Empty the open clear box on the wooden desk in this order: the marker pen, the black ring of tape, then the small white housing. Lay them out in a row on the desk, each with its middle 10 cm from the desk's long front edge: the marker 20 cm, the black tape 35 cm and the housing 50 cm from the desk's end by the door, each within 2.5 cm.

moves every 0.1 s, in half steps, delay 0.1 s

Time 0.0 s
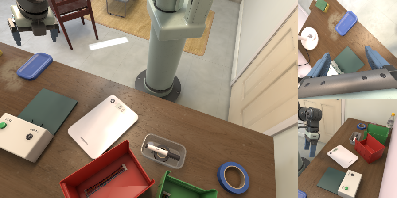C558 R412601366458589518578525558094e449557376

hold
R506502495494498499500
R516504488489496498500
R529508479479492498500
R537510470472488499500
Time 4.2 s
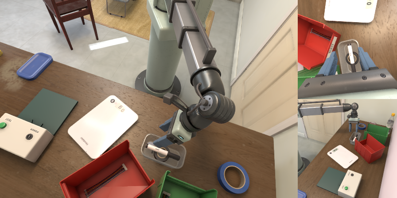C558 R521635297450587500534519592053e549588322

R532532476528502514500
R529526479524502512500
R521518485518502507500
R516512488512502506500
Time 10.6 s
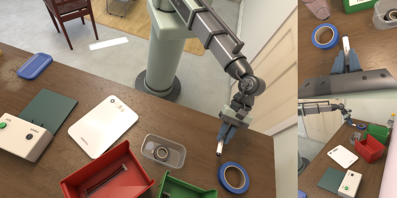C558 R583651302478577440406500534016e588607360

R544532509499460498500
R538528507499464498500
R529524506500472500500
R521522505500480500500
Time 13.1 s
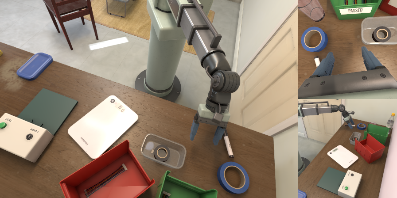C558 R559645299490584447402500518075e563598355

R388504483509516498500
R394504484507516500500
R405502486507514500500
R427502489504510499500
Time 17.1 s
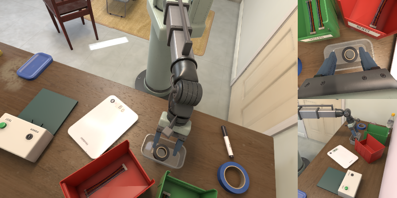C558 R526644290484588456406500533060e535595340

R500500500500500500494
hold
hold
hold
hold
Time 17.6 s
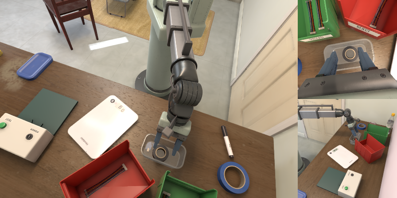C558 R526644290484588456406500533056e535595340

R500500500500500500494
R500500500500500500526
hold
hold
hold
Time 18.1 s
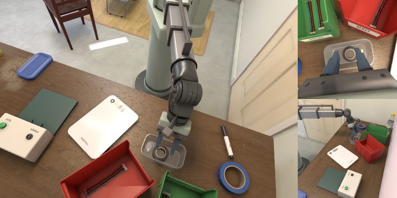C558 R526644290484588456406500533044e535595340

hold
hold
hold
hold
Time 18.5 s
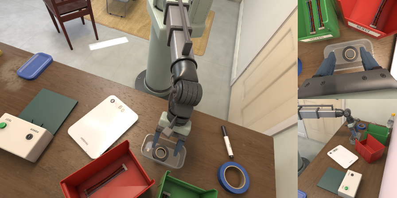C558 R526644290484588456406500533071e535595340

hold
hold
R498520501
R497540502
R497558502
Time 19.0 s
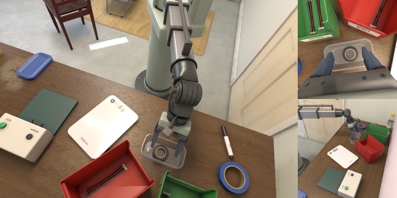C558 R526645290484588456406500533076e535596340

R497560502
R497554502
R497542500
R499530498
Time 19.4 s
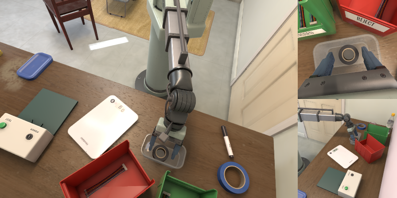C558 R525657290484588456406500533076e534606341

R498524497
R498512497
hold
hold
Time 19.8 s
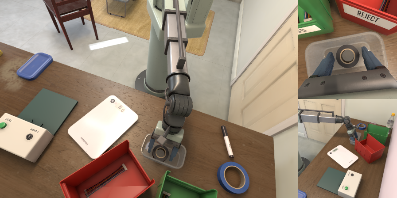C558 R525662290484588456406500534076e534611340

R500500500500500500494
hold
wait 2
R501500502500500500494
R501500502500500500494
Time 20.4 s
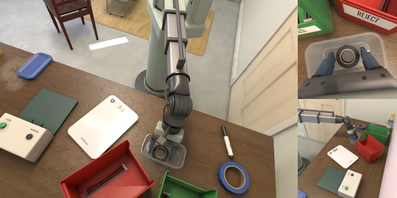C558 R524662290484588456406500533070e534611340

R500500500500500500494
R499500498500500500494
hold
hold
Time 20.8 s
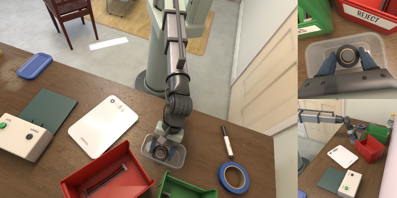C558 R524662290484588456406500533062e534611340

R500488500500500500494
R500470500
R501446502
R500430500
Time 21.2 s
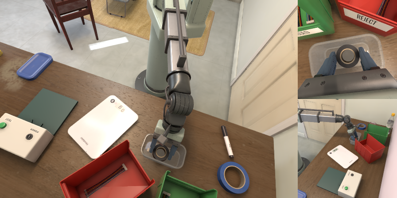C558 R524658290484588456406500534061e534608340

R500432500
R502444499
R502464499
R500484500
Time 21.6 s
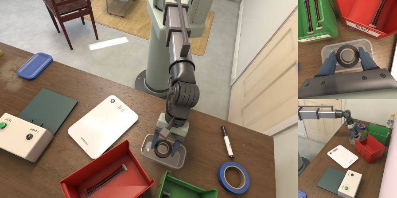C558 R525645290484588456406500534061e534597340

hold
hold
hold
R517500513
R539500529
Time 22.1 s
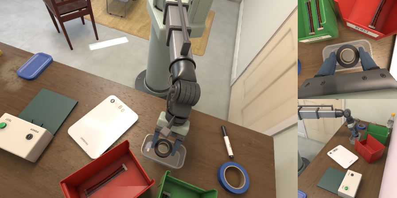C558 R525644290484588456406500533061e534595340

R563500548
R574500557
R588502565
R591508569
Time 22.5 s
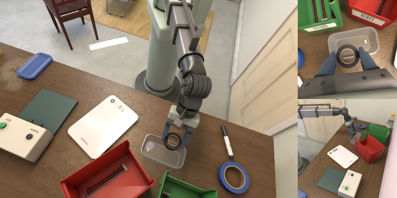C558 R536644298484588456406500534061e544595348

R587522567
R582538564
R562556546
R543566531
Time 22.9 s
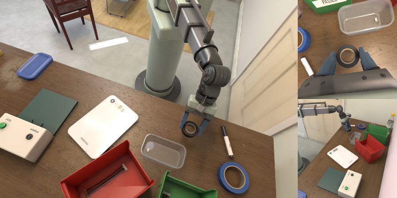C558 R553649312484588456406500534061e559599362

R522556516
R512540509
R504530505
R501524502500500500515
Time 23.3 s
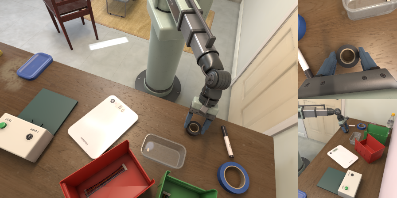C558 R560660316484588456406500533061e564609366

R500514500
hold
R500500500
hold
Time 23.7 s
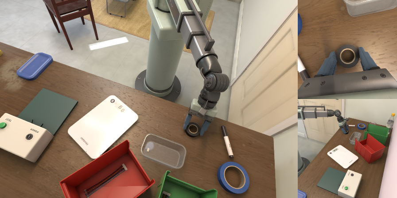C558 R560663316484588456406500533064e564611366

hold
hold
hold
R500478500
R497458500502504499460
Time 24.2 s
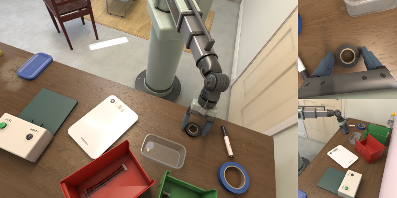C558 R560663316484588456406500533076e564611366

R488452494505516496460
R477462489508528497460
R472472486509534496500
R470480487511536494460
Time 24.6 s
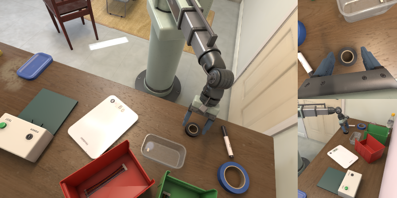C558 R558655315482590460410500543067e564604363

R469484485512538493461
R471484484510538493500
R471484484510538493500
R469486485508538491500
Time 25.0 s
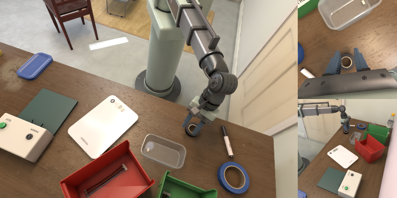C558 R552651312477593472424500565036e561599353

R468488484508538491500
R467490482508538491500
R465492479507538490500
R466494481506538488500
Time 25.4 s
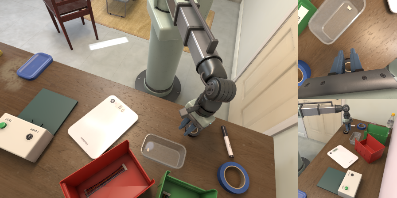C558 R545648309477596485444500583019e555595343

R465496479506538488500
R463498477504538489500
R462500476504538489500
R462500476503538488500
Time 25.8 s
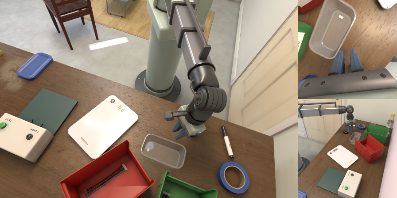C558 R538647305482598494468500595019e547593333

R463500473503536488500
R460500473502538489500
R461502474500538487500
R461502474499538488500
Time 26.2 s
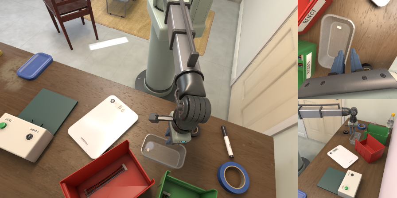C558 R530647300490600500495500600019e536592325

R464502475499534488500
R467502475498530491500
R474502482498524491500
R483500487498518494500
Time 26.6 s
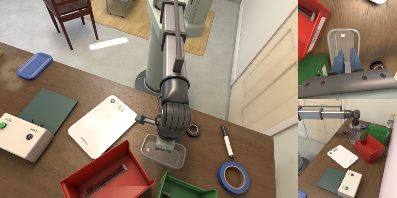C558 R522648294499600500521500598019e523592318

R491500494
hold
hold
R496518501
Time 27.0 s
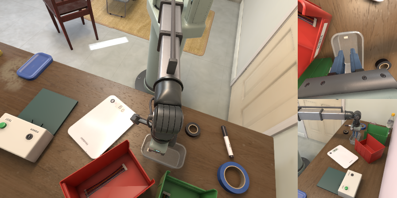C558 R520648293501600500527500596019e521592318

R490540503
R485558504
R485562506
R488552504
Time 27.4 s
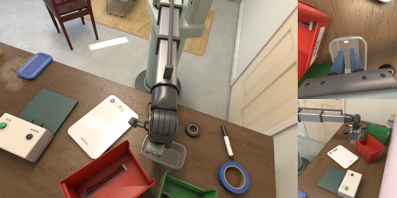C558 R518656293501600500527500596019e520598318

R490540503
R496528501
R497522500
R500516500
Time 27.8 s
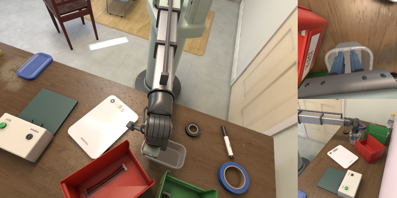C558 R516664294501600500527500596019e518606319

R498506501
hold
R500498500500500500497
R500500500
hold
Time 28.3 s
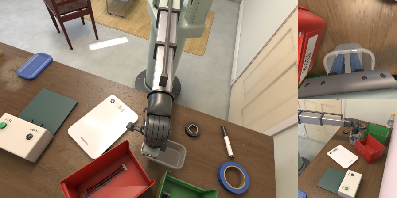C558 R516665294501600500527500596019e518608319

R500500500500500500497
R500500500500500500497
hold
R500500500500500500497
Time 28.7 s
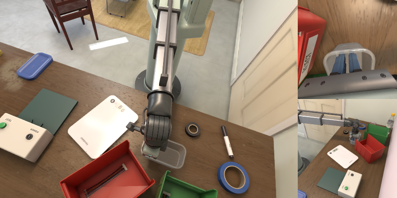C558 R516666294501600500527500596014e518608319

hold
R500496500500500500497
R500480500500500500497
R500458500500500500497
R500438500500500500497
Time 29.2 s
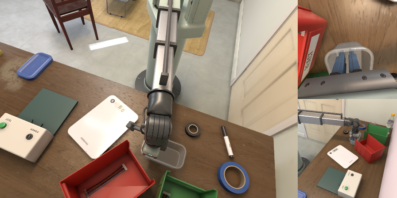C558 R516663294501600500527500596013e518607319

R500426500
R500436500500500500497
R500454500
R500476500
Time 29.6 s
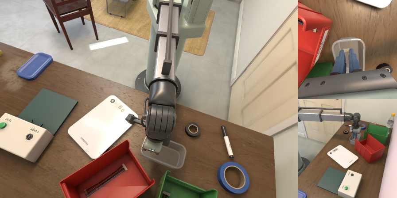C558 R516650294501600499527500596013e518595319

hold
hold
hold
R506500518
R513500540
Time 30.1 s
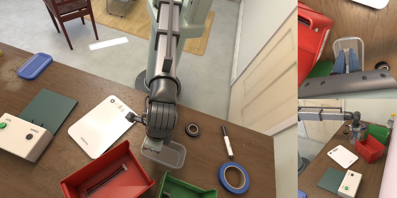C558 R516648294501600500527500596013e518592319

R523500568
R527502584
R530508595
R533516598
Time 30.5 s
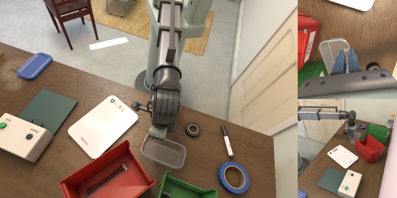C558 R520648306501600499527500596013e522592331

R533534595
R527548584
R518556561
R515556544
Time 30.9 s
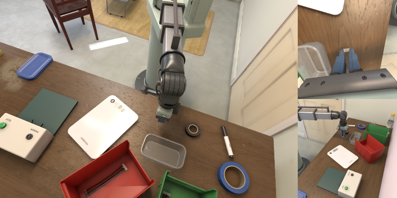C558 R526654325501600499527501596013e527598350

R509544526
R506534515
R502524506
R501522502500500500515
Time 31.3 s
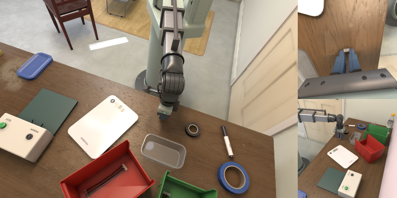C558 R529663332501600499527500596013e529606357

R501514502
hold
R500500500
hold
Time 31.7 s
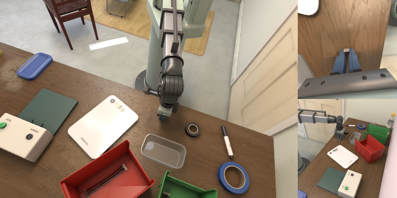C558 R529667332501600499527500596013e530609357

hold
hold
hold
R500482500500500500540
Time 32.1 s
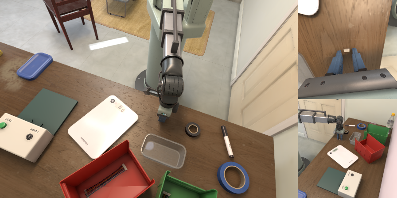C558 R529667332501600499527500596028e530609357

R500462503497500500540
R500446510487500500540
R500440517478500501540
R501434522470500503539
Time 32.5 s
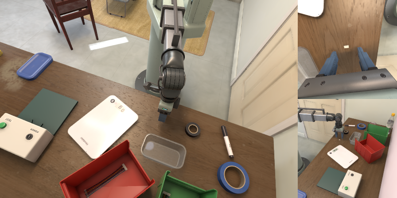C558 R529659333501600494527506596060e529603360

R501434522467500502500
R501440522468500501500
R500448520474500502500
R501462514481500501500
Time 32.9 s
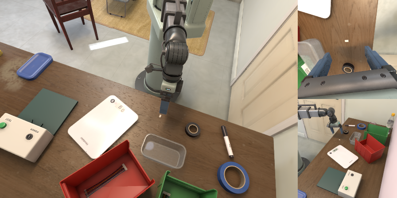C558 R529646337499596473527526593094e530594376

R502472509486500501500
R501486504
hold
hold
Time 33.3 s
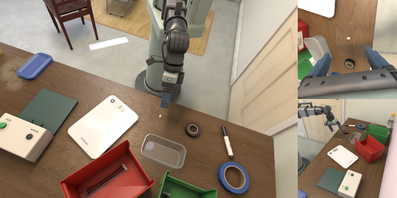C558 R529641339499594465527534590094e531590384

hold
hold
hold
hold
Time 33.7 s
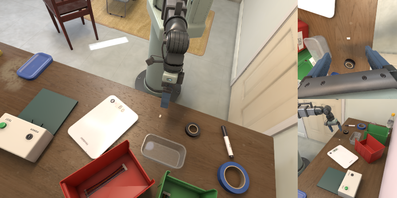C558 R529641339499594465527534590094e531590384

hold
hold
hold
hold
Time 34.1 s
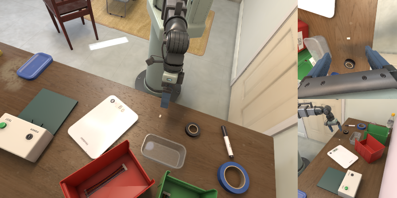C558 R529641339499594465527534590094e531590384

done
